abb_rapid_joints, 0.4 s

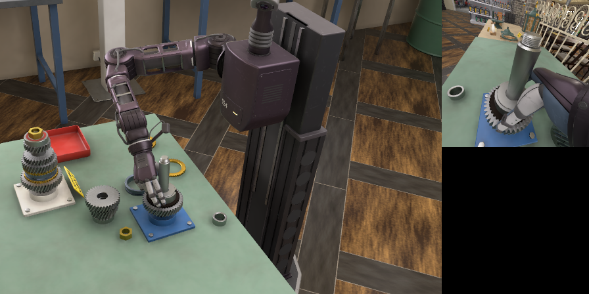R joints 81 25 -97 106 89 -37 26, 391 118 102, -39 26 -88, 50 86 3, 81, tips 12 -11 103, 20 88 105, 5 89 105, -8 34 55, -18 33 49. Torso joints 589. Base. Camera 847 1045 992, -46 -68 -58, -86 50 10
MoveAbsJ [81.0,25.2,-96.5,106.4,89.3,-36.7,25.9], vmax, fine, tool0;
g_MoveTo 80.6;
Set_thumb [12.2,-11.2,103.0];
Set_index [20.0,87.7,104.8];
Set_middle [4.9,89.3,105.3];
Set_ring [-8.4,34.0,55.5];
Set_little [-17.6,32.9,49.4];
Set_torso [588.8];
Set_base [0.0,0.0,0.0];

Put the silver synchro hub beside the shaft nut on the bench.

MoveAbsJ [80.8,25.2,-96.5,106.3,89.2,-36.6,25.8], vmax, fine, tool0;
g_MoveTo 63.7;
Set_thumb [12.2,1.4,104.7];
Set_index [20.0,76.3,105.6];
Set_middle [4.9,76.6,105.3];
Set_ring [-8.4,34.0,55.4];
Set_little [-17.7,32.9,50.4];
Set_base [0.2,-0.1,0.0];
